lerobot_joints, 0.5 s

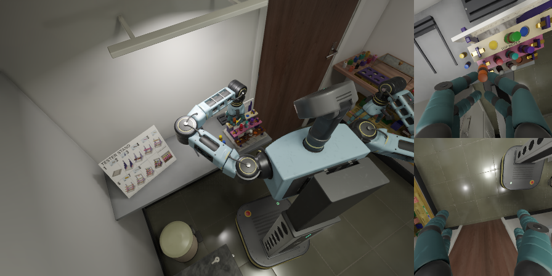R joints 107 133 -83 139 -83 112 97, 193 -452 215, 0 0 -100, 2 100 0, 112, tips 19 -66 131, 19 66 131, -19 66 131, -19 -66 131. L joints 103 43 -94 111 -80 91 -32, 427 131 202, 0 1 -100, -18 -98 -1, 12, tips 19 14 131, 19 -15 131, -19 -10 130, -19 10 130. Torso joints 661. Base. Camera -241 421 1061, 58 -11 -81, -29 -95 -8
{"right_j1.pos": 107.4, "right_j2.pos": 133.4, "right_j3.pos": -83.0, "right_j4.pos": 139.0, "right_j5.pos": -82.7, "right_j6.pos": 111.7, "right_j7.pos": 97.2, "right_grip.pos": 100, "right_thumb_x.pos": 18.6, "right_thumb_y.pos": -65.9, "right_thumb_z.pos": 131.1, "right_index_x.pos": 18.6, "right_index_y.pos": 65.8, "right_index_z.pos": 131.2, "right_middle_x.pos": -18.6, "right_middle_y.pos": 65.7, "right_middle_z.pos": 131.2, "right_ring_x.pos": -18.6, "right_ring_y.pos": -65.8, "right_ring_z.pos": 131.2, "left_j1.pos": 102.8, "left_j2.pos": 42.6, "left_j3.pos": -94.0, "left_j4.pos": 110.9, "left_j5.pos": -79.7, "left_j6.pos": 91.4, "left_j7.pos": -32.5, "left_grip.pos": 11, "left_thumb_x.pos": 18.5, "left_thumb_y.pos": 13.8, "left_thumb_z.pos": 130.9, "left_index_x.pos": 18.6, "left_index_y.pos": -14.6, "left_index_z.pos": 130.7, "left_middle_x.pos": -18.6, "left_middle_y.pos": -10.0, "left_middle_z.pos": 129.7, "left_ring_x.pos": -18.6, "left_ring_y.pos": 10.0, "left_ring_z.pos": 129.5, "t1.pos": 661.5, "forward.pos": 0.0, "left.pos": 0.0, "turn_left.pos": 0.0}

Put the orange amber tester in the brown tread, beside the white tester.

{"right_j1.pos": 107.4, "right_j2.pos": 133.4, "right_j3.pos": -83.0, "right_j4.pos": 139.1, "right_j5.pos": -82.6, "right_j6.pos": 111.7, "right_j7.pos": 97.3, "right_grip.pos": 100, "right_thumb_x.pos": 18.6, "right_thumb_y.pos": -65.8, "right_thumb_z.pos": 131.2, "right_index_x.pos": 18.6, "right_index_y.pos": 65.7, "right_index_z.pos": 131.2, "right_middle_x.pos": -18.6, "right_middle_y.pos": 65.7, "right_middle_z.pos": 131.2, "right_ring_x.pos": -18.6, "right_ring_y.pos": -65.7, "right_ring_z.pos": 131.2, "left_j1.pos": 99.0, "left_j2.pos": 21.3, "left_j3.pos": -97.0, "left_j4.pos": 104.6, "left_j5.pos": -82.7, "left_j6.pos": 84.5, "left_j7.pos": -23.5, "left_grip.pos": 0, "left_thumb_x.pos": 18.5, "left_thumb_y.pos": 10.8, "left_thumb_z.pos": 129.8, "left_index_x.pos": 18.6, "left_index_y.pos": -9.8, "left_index_z.pos": 128.6, "left_middle_x.pos": -18.6, "left_middle_y.pos": -9.3, "left_middle_z.pos": 129.4, "left_ring_x.pos": -18.6, "left_ring_y.pos": 9.3, "left_ring_z.pos": 129.2, "t1.pos": 661.9, "forward.pos": 0.0, "left.pos": 0.0, "turn_left.pos": 0.0}
